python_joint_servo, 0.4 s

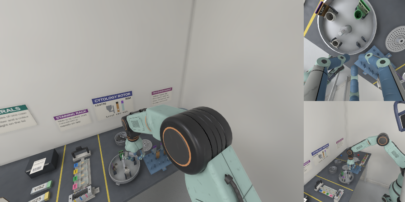R joints -28 32 86 -5 54 85, 479 260 127, 0 0 -100, 58 -82 -1, 24, tips 0 -20 146, 17 10 147, -17 10 146. Torso joints 246. Base. Head -5 30. Camera 64 202 720, 87 -8 -49, -9 -100 0
arm.servo_j([-0.484, 0.561, 1.494, -0.085, 0.947, 1.483])
arm.gripper.move(0.024)
arm.move_thumb(0.000, -0.020, 0.146)
arm.move_index(0.017, 0.010, 0.147)
arm.move_middle(-0.017, 0.010, 0.146)
torso.move(0.246)
base.move(0.000, 0.000, 0.000)
head.move(-0.088, 0.517)

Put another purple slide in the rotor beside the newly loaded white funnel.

arm.servo_j([-0.413, 0.581, 1.442, -0.081, 0.980, 0.666])
arm.move_thumb(0.000, -0.019, 0.146)
arm.move_index(0.017, 0.010, 0.146)
